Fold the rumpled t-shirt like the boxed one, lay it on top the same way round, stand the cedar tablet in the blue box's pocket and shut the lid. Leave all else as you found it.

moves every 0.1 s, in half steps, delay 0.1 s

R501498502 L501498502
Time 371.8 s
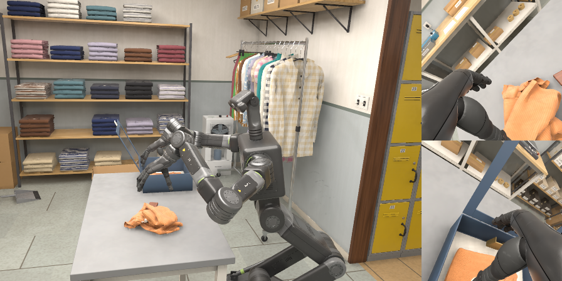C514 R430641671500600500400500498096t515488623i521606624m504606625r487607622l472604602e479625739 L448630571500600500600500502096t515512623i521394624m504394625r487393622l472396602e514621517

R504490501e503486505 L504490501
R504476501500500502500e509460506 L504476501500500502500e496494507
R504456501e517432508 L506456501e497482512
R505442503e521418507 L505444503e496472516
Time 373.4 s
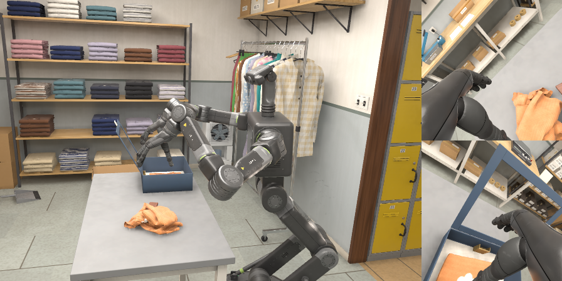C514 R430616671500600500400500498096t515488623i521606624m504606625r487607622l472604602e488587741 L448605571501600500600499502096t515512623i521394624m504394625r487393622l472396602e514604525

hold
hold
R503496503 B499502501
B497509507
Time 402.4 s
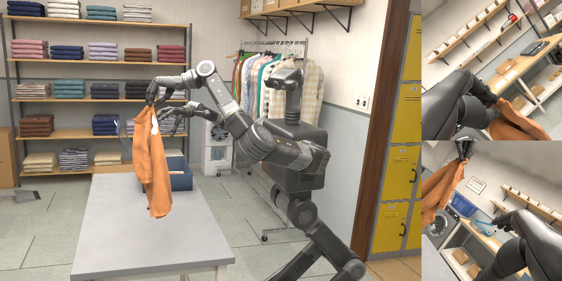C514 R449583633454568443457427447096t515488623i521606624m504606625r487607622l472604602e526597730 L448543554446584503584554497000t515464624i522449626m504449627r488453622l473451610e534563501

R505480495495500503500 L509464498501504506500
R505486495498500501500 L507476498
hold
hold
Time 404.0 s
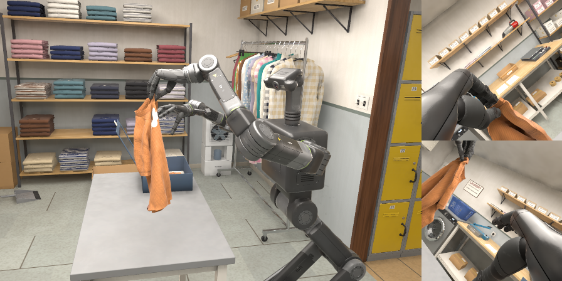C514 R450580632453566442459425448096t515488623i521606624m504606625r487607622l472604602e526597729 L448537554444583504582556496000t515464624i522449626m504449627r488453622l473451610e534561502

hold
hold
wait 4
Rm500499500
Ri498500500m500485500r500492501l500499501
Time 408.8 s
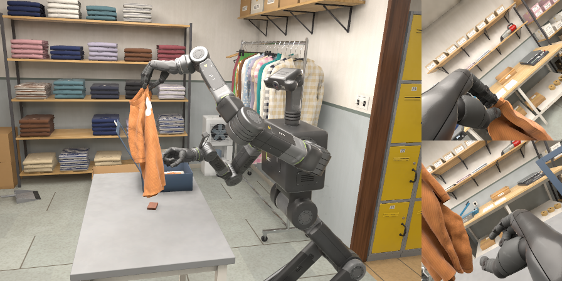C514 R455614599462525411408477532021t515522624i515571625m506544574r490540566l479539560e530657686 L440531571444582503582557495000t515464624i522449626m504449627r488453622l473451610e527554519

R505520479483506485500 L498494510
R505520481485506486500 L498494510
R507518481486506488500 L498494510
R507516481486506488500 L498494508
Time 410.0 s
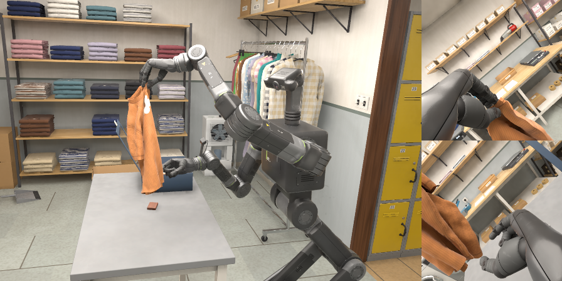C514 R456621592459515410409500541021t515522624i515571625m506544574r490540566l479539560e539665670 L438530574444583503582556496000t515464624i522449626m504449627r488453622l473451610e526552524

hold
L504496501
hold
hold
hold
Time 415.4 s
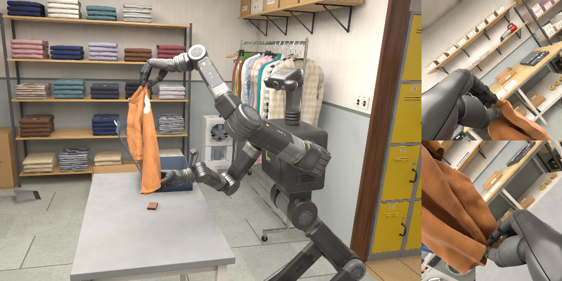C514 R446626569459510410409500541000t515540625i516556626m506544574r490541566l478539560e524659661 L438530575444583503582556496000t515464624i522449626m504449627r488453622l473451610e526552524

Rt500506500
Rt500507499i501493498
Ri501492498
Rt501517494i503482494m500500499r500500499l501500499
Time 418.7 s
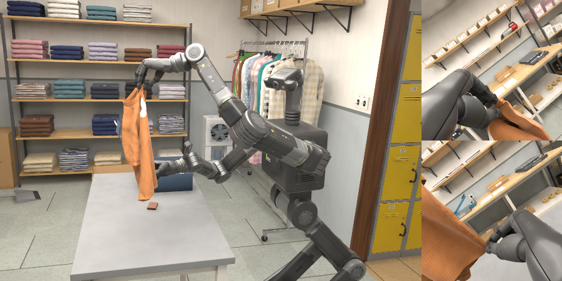C514 R439622580464526410407486533000t512546624i517554626m506546563r490543556l478541551e513648677 L438529556446584509584555497000t515464624i522449626m504449627r488453622l473451610e529555513

R480474530517494504500 L502506449504502499500
R480474530517494504500 L503510447505502497500
R481470528519494507500i510453467 L503512445505504497500
R481468528519494507500 L503512445505504497500
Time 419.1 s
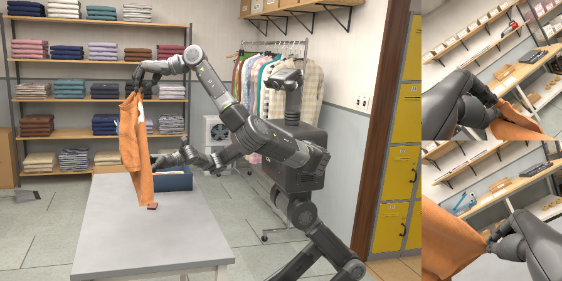C514 R435619586466535413406479528000t511547624i517555627m506546563r490543556l478541551e508640685 L438531546447584512585553497000t515464624i522449626m504449627r488453622l473451610e531558508

R479466528519492507500 L501516445504502499500
R479464528519492505500 L501518447504502499500e513516472
R479460526519492505500 L502520449505502497500
R480458524519494505500t510543473 L502522451507502498500
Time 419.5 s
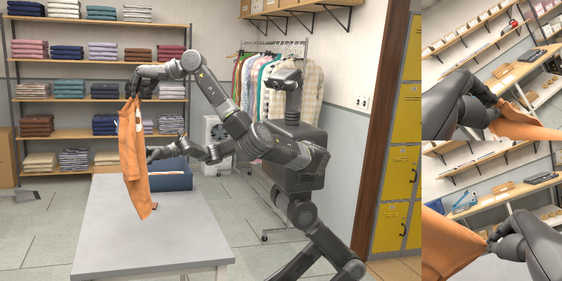C514 R431613591469545416406473520000t511547624i517555627m506546563r490543556l478541551e503630691 L438534535449584516585552497000t515464624i522449626m504449627r488453622l473451610e533562503

R480458522519494507500 L502526451507502498500
R480456522521494507500 L502526451505502497500
R481452520521492507500e480438516 L501528453505504497500
R479450518521492507500 L501528455505504497500
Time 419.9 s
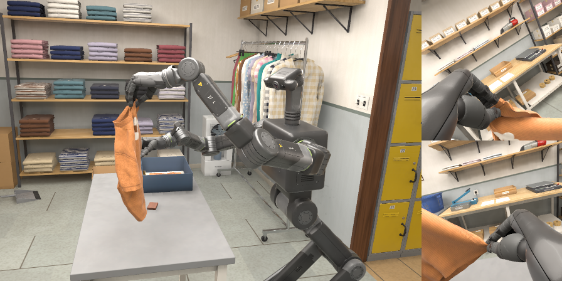C514 R427606595470554421406467512000t511548624i517555627m506546563r490543556l478541551e499619694 L438539526451585521586551498000t515464624i522449626m504449627r488453622l473451610e535566498

R480450516519492507500 L500532459505502497500
R480448514519494505500 L499530461504502499500
R483446512519494505500 L499536463505502497500
R483446510519494505500 L498534465505502497500
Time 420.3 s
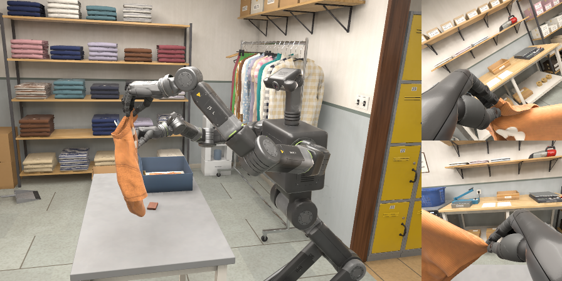C514 R422597599472563428408462503000t510548623i517554626m506546563r490543556l478541551e496608695 L437546518453585524587549498000t515464624i522449626m504449627r488453622l473451610e537571495

R484446506519492507500 L500534467507502498500
R484448506519494507500 L499534469506502499500
R485446502519494507500 L499536471505502497500
R485444501517494506500 L496536474505502497500
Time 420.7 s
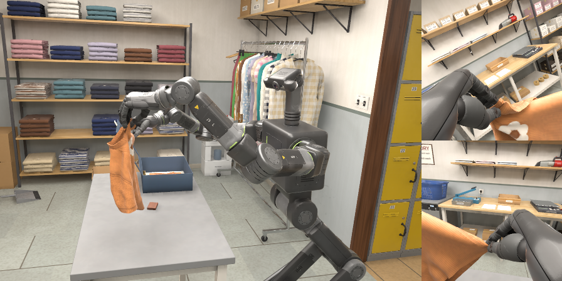C514 R419588600472571435409459493000t510549623i517554626m506546563r490543556l478541551e493599693 L436553511454584529588548499000t515464624i522449626m504449627r488453622l473451610e538576492

R486446499517494504500e487450476 L498536477505502497500
R486448499517494504500i510454468 L497536481504502499500
R487448495517494506500 L498536483504502499500
R489450493517494506500 L496534484504502499500
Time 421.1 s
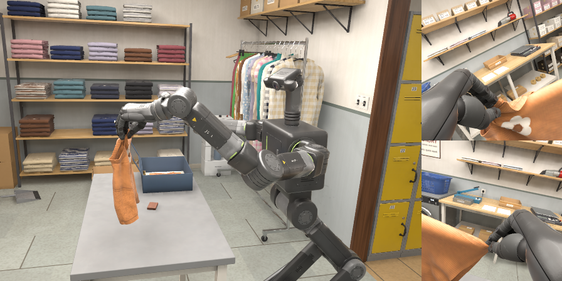C514 R416578600473577443411457485000t509549623i517553626m506546563r490543556l478541551e490590689 L435561507456584532589546499000t515464624i522449626m504449627r488453622l473451610e539580491

R490452491515496506500 L495532486505502497500e503510497
R490452491516496504500 L497532489503502497500
R492456492516496504500 L498530491502502499500
R492456492515494506500 L498530493502502499500
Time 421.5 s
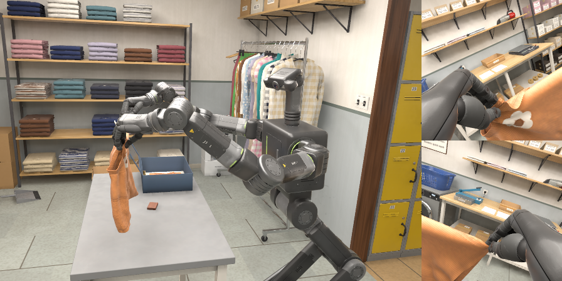C514 R413570599472582450413456477000t508549623i517553626m506547563r490543556l478541551e489582682 L434567504458584535589545499000t515464624i522449626m504449627r488453622l473451610e540583489

R492458490513496505500 L495526495504502499500
R492460490511496505500 L495526497
R495462488511496505500 L497524497502502499500
R496468491509496504500t514535477i507471477 L499520498502502499500
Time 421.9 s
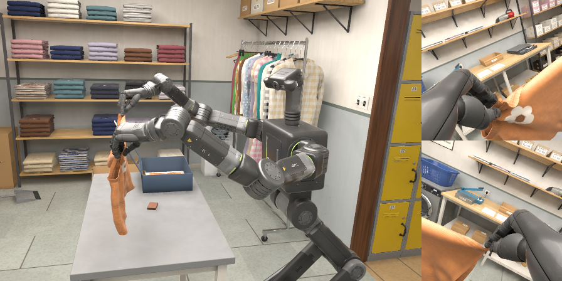C514 R411562596471586457415456470000t507554621i519539621m506547562r490543556l478541551e488575675 L433573503459583538590545499000t515464624i522449626m504449627r488453622l473451610e539586489

R499478494i506476481 L500510500
R502490499502500500500t514532479
Rt511521489i503486491
Rt507487505i497515506m501497505r500499504l501499503
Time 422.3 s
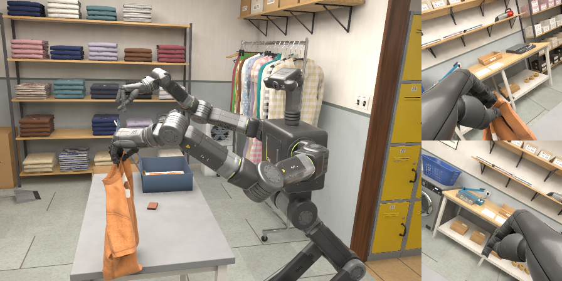C514 R410558595471587460417456466000t507557620i519536619m506547562r490543556l478541551e488572671 L432577502460583539590544499000t515464624i522449626m504449627r488453622l473451610e539588489

R501498502m501496508r500498506l501498505
Rt507489503i498511504m500497509r500498507l501498506
Rt510518490i504484490m500499502r500501499l500500499
Rt509518491i504486492m500500497r500500497
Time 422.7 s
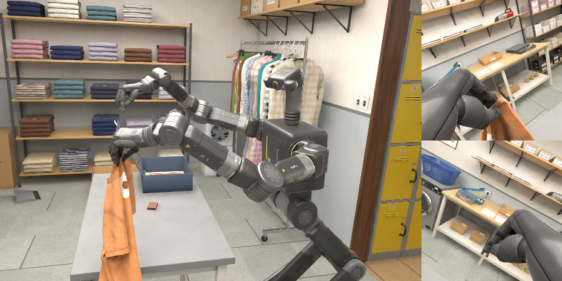C514 R410558595471587461416456466000t508550622i518541622m506544568r490541562l479539556e488571671 L432576502460583539590544499000t515464624i522449626m504449627r488453622l473451610e539588489

Rt507509497i502495497m500500497r500500497l501501498
Rt506499502i500506502m500500497r500501497l500501498 L501496504
Rt505494505i500511504m500500497r500501497l500501498 L501496506
Rt505495504i500510503r500501498
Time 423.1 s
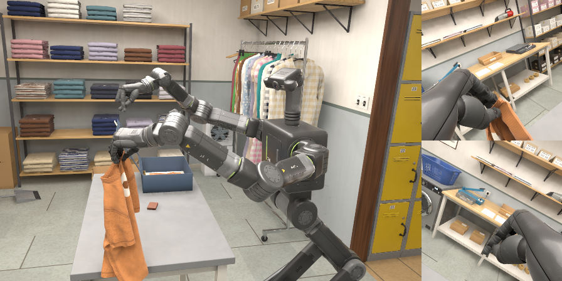C514 R410558595471587460417456466000t508551621i519538620m506545567r490541559l479541553e488571671 L432576502460583539590544499000t515464624i522449626m504449627r488453622l473451610e539588490

Rm500499500r500500501l500500501
Rt505496502i501509503m500498502r500499503l501499503
Rt505498501i501507503m500497503r500499504l501499503
Rt504498501
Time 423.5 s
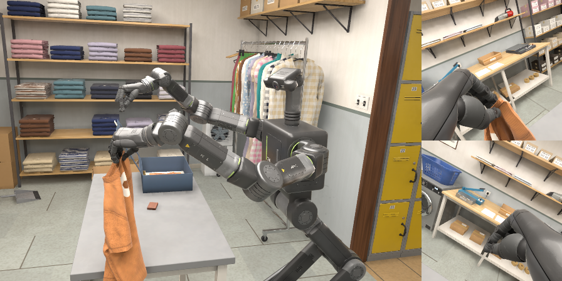C514 R410558595471587460417456466000t508548624i520542620m506546566r490542558l478541553e488571671 L432576503460583539590544499000t515464624i522449626m504449627r488453622l473451610e539588490

Ri501505502l500500501
hold
Rm500499501
Rt502498501
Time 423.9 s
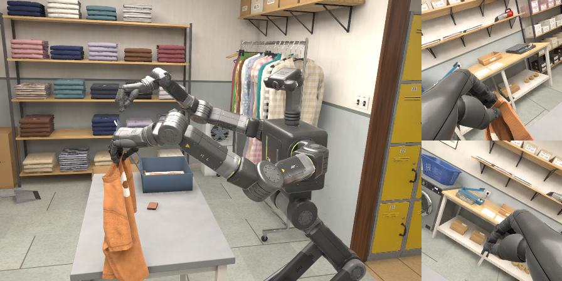C514 R410558595471587460417456466000t509548624i520543620m506544568r490541561l479540555e488571671 L432576503460583539590544499000t515464624i522449626m504449627r488453622l473451610e539588490

Ri501505503
hold
Ri501505502
Rt502500500i501503501
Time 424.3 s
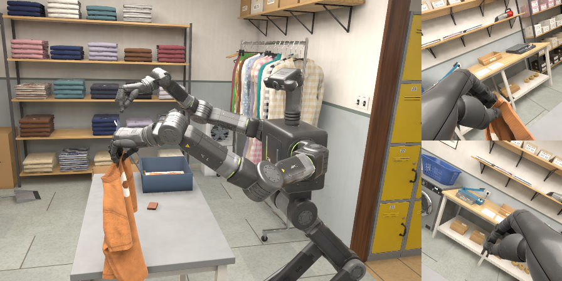C514 R410558595471587460417456466000t509545624i521546622m506544568r490541561l479540555e488571671 L432576503460583539590544499000t515464624i522449626m504449627r488453622l473451610e539588490

hold
hold
hold
hold
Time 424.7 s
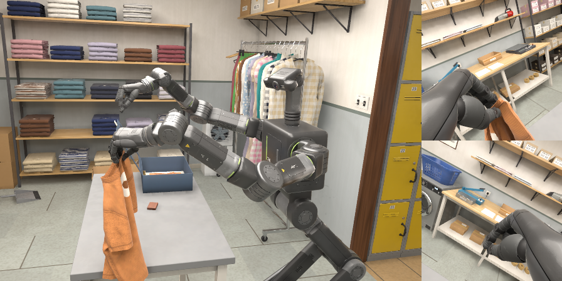C514 R410558595471587460417456466000t509546624i522547622m506544568r490541561l479540555e488571671 L432576503460583539590544499000t515464624i522449626m504449627r488453622l473451610e539588490

hold
hold
hold
hold
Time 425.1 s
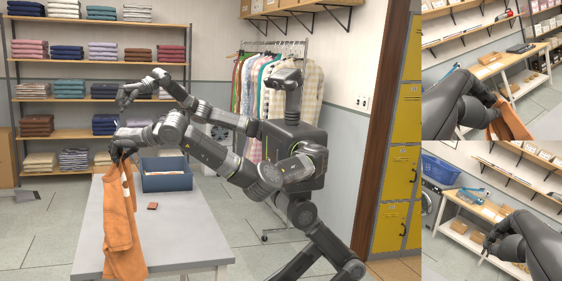C514 R410558595471587460417456466000t509546624i522547622m506544568r490541561l479540555e488571671 L432576503460583539590544499000t515464624i522449626m504449627r488453622l473451610e539588490

hold
hold
Rt501498501
Rt500496501i500508502
Rt499489502i500516505m500498512r500498504l501499501
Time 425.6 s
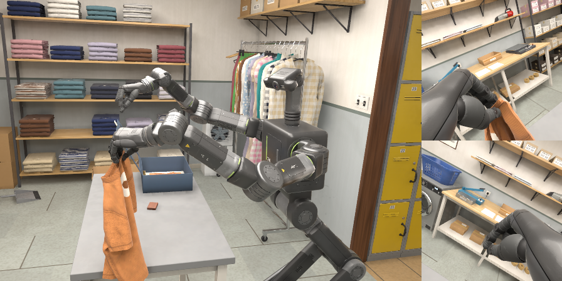C514 R410558595471587460417456466000t509544625i522547622m506544568r490541561l479540555e488571671 L432576503460583539590544499000t515464624i522449626m504449627r488453622l473451610e539588490

Rt498473502i501534505m499513540r499499528l503494513
Rt501458499i503542501m498545553r497527556l500506541
Rt503458496i502541497m498560542r496560554l495540551
Rt505468496i500526496m499543517r498565529l490569531
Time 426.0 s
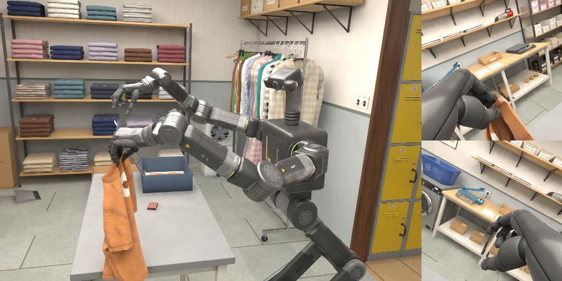C514 R410558595471587460417456466052t509511627i524588627m504569618r489550607l480537585e488571671 L432576503460583539590544499000t515464624i522449626m504449627r488453622l473451610e539588490

Rm500519501l492558505
Rm500510499r501516498l498528493
Rt501499499i499500499l500508496
Rt501500500i499500500r500502500
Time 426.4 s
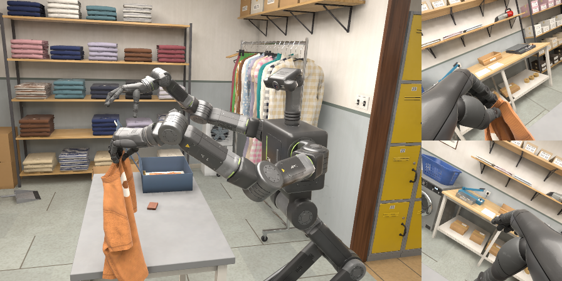C514 R410558595471587460417456466096t513488623i523606624m504603625r488606622l472602603e488571671 L432576503460583539590544499000t515464624i522449626m504449627r488453622l473451610e539588490

hold
Ri499500500
R505502503t501511502i499490502m500496500r500496500l500497502 L503494503
R511510507494502499500t501516502i499487502m500490500r500490500l501493504 L504484509
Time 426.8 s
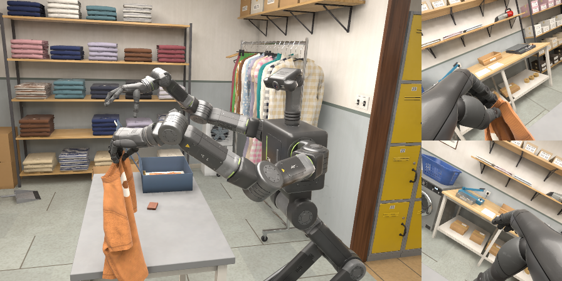C514 R410558595471587460417456466096t514488623i522605624m504606625r487607622l472604602e488571671 L432576503460583539590544499000t515464624i522449626m504449627r488453622l473451610e539588490

R516518512490504498500t501515501i499486501m500488500r500488500l501492504 L506472516498498501500
R519520515488506497500t500511500i500489500m500488500r500489500l501492504 L507464520496498501500
R523522516487504495500t500510500i500491500m500488500r500488500l500491503 L507462522496498501500
R523524514487504495500t500512500i500490500m500488500r500488500l500492503 L507462522496500501500
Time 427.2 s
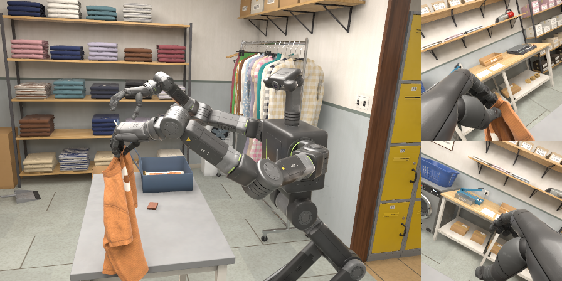C514 R413561596471585456415456471068t515506625i521588626m504591625r488593622l473595607e488575676 L433572505459583537590544499000t515464624i522449626m504449627r488453622l473451610e539586490

R522528512485504494500t500512500i500490500m500488500r500488500l500490501e505524536 L506462524495500503500
R524528510484506496500t500510500i500490500m500488500r500488500l500488500e507528537 L506462524495498503500
R524530512485506494500t500501500i500499500m500499500r500493500 L506462524496498501500
R526528511485506494500t501515497i500491498m500495499r500494500l500493500 L508458527496498501500
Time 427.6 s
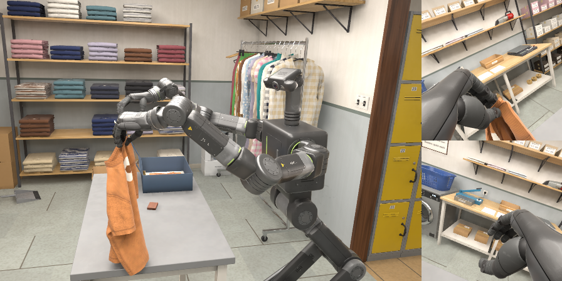C514 R417567598472581449413456478042t515520625i521576626m504576626r488577622l473580609e489581683 L433565509458584535589545498000t515464624i522449626m504449627r488453622l473451610e538583491

R526532511485506494500t500501500i500496500m500496500l500497500 L507460529494498501500
R527534509484506496500t501509498i500492499m500495499l500497500 L507460531493498502500
R527534509483506496500t500495501i500501500m500499500 L507462531
R527534509483506494500i500501500m500499500 L508462533495500503500
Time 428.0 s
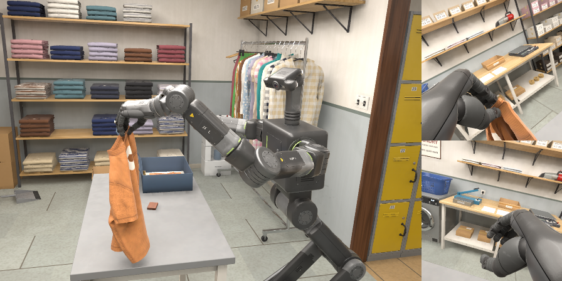C514 R421573600472577442411457487030t516526624i521570625m504573625r488573622l472575609e491587689 L434558514457585531589546498000t515464624i522449626m504449627r488453622l473451610e537578493

R529532509483506494500 L508464533495498503500
R529534507483506494500 L508466535493498502500
R530534505481506493500 L507468537493498502500
R528536505481508493500 L507468539495498503500
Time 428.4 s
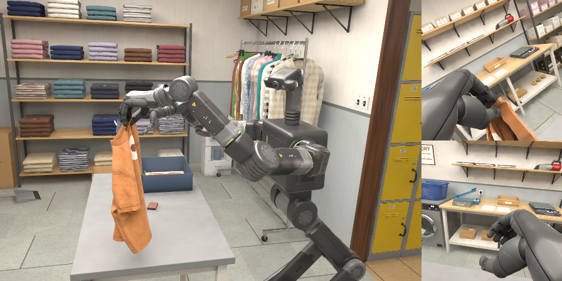C514 R426580601472570435409460495035t515522624i521572625m504572625r488573622l472575609e493594695 L435552520455585528588547497000t515464624i522449626m504449627r488453622l473451610e536574495

R530536505481508493500e517532525 L507470539495498503500
R530538505481506493500 L507472539495498503500
R530536503481506495500 L506472541493498502500e497478514
R528536503481506495500 L506472541493496502500
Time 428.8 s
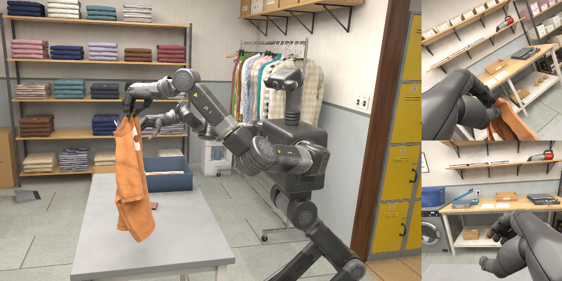C514 R432587601472563427407464505035t515522624i521572625m504572625r488573622l472575609e497601700 L436546528453585524587549497000t515464624i522449626m504449627r488453622l473451610e534571497

R529536501481508493500 L506472543495496503500
R528536503483508494500 L506472543495498505500
R528536503483508494500 L505474545495498505500
R528536503481506493500 L507474545495498503500
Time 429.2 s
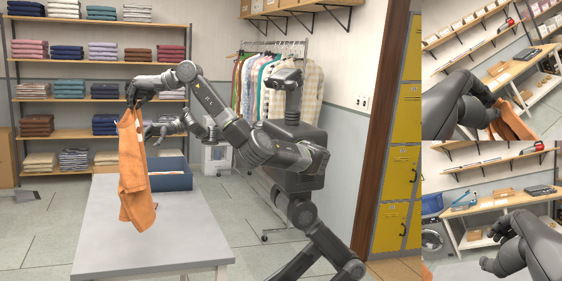C514 R437594602470555422406469514035t515522624i521572625m504572625r488573622l472575609e500609702 L436541536451585520586551496000t515464624i522449626m504449627r488453622l473451610e533567500

R529538499481506493500 L507476547495496503500
R527536498481506495500 L507474547493496502500
R528536495481508495500 L505478547493498502500
R527534492481508493500e519540498 L505478547495498503500
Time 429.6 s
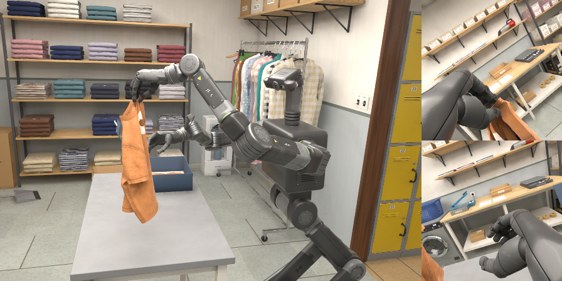C514 R441601602468545417406475522035t515522624i521572625m504572625r488573622l472575609e504617704 L437537544449585515586552496000t515464624i522449626m504449627r488453622l473451610e531563504

R527534490481508493500 L505480547495498503500
R526532488483506494500 L505482545495496503500
R526534486483506494500 L507484547495498503500
R526532486483506496500 L505484547495498503500
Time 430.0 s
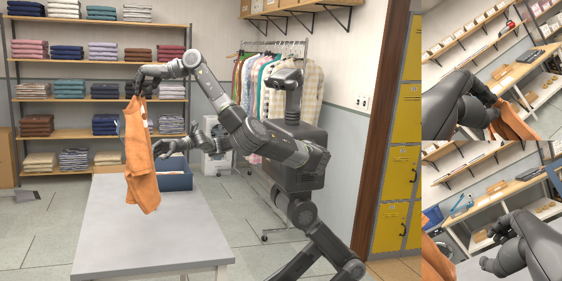C514 R446608600466536413406482529035t515522624i521572625m504572625r488573622l472575609e508625703 L437534553448584512585553496000t515464624i522449626m504449627r488453622l473451610e530559509

R524532485483508496500 L505484547495498503500
R525530483483506496500 L504486542495496503500
R523528483483506494500 L506486543495498503500
R523526483485506494500e517540480 L506490543495498503500e496482524
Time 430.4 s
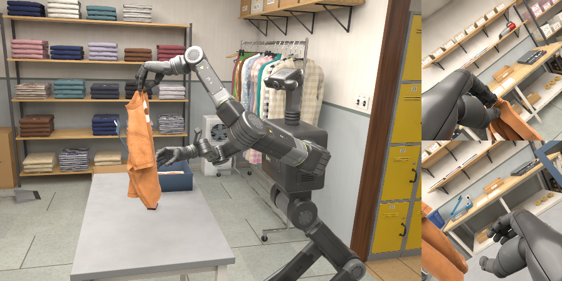C514 R450614597463527411407489535035t515522624i521572625m504572625r488573622l472575609e512635700 L438532562446584508584554496000t515464624i522449626m504449627r488453622l473451610e528556515

R521526482485506494500e518538478 L504490542495498503500
R521526482486506497500e520536478 L504492540
R519524482486506497500 L505492538497498503500
R518522484488504497500 L503494536497498503500
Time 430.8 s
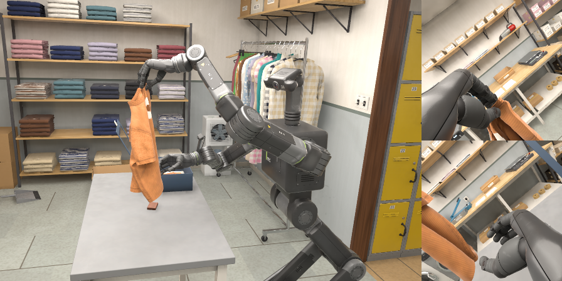C514 R454619594460520410408495539035t515522624i521572625m504572625r488573622l472575609e516642695 L438530570445583505583555495000t515464624i522449626m504449627r488453622l473451610e527553520

R515518487489504495500 L503494530
R510508492 L504496517
hold
hold
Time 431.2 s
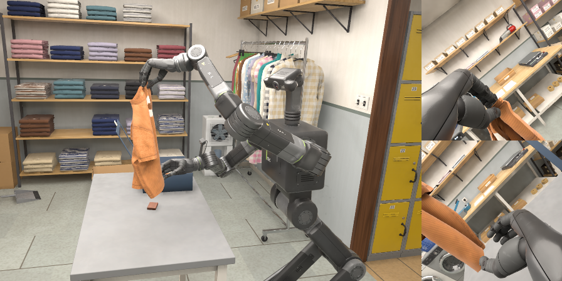C514 R456622592459515410409500542035t515522624i521572625m504572625r488573622l472575609e520648692 L438530575444583504582556495000t515464624i522449626m504449627r488453622l473451610e526552524

R502498499
L503496497498500500500
hold
hold
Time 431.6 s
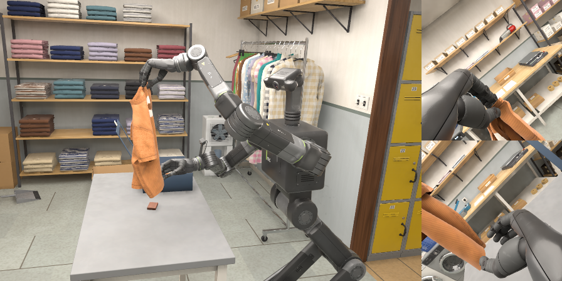C514 R456622592459515410409500542035t515522624i521572625m504572625r488573622l472575609e520648692 L438530575444583503583556495000t515464624i522449626m504449627r488453622l473451610e526552524

R503498497
hold
hold
hold
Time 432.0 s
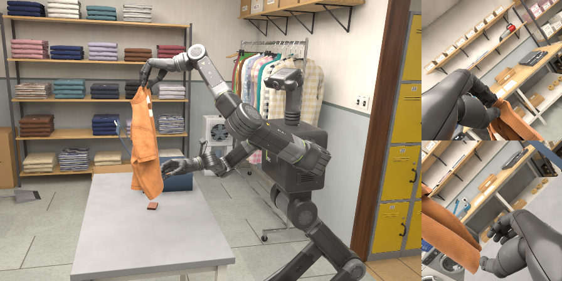C514 R456622591459515410409500542035t515522624i521572625m504572625r488573622l472575609e520648691 L438530575444583503583556495000t515464624i522449626m504449627r488453622l473451610e526551524

hold
hold
hold
hold
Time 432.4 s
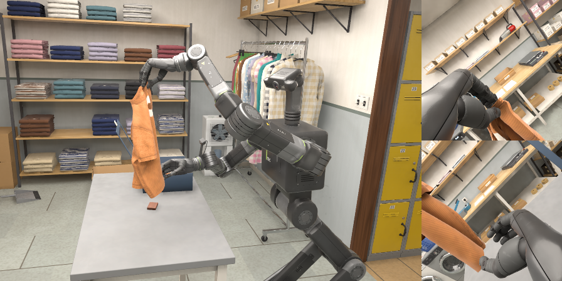C514 R456622591459515410409500542035t515522624i521572625m504572625r488573622l472575609e520648691 L438530575444583503583556495000t515464624i522449626m504449627r488453622l473451610e526551524

hold
hold
hold
hold
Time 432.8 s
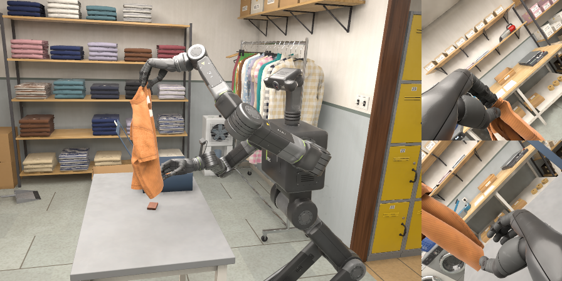C514 R456622591459515410409500542035t515522624i521572625m504572625r488573622l472575609e520648691 L438530575444583503583556495000t515464624i522449626m504449627r488453622l473451610e526551524

hold
hold
hold
hold
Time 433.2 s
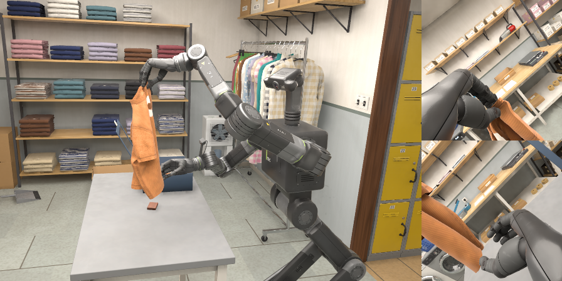C514 R456622591459515410409500542035t515522624i521572625m504572625r488573622l472575609e520648691 L438530575444583503583556495000t515464624i522449626m504449627r488453622l473451610e526551524

hold
hold
hold
hold
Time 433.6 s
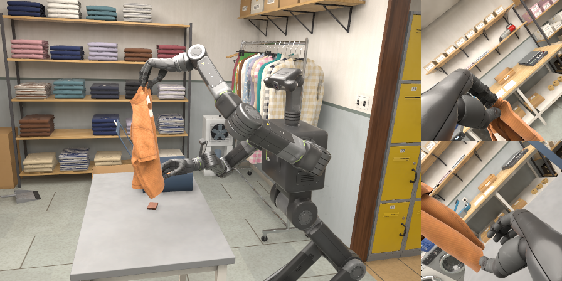C514 R456622591459515410409500542035t515522624i521572625m504572625r488573622l472575609e520648691 L438530575444583503583556495000t515464624i522449626m504449627r488453622l473451610e526551524

hold
hold
hold
L505498495500506500500
L508498492500512500500
